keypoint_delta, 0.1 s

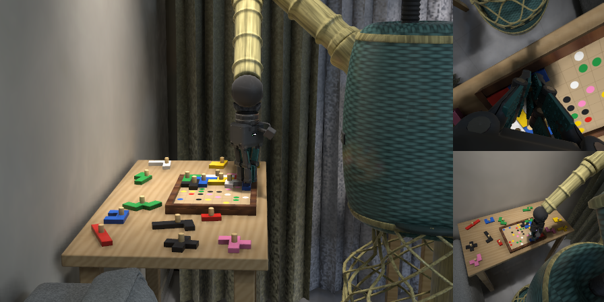R 55 451 1693, 0 100 0, -75 0 -67, 6. Camera 502, 0 22 98, 100 0 0

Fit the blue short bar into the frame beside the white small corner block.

R500500500508501507492500493
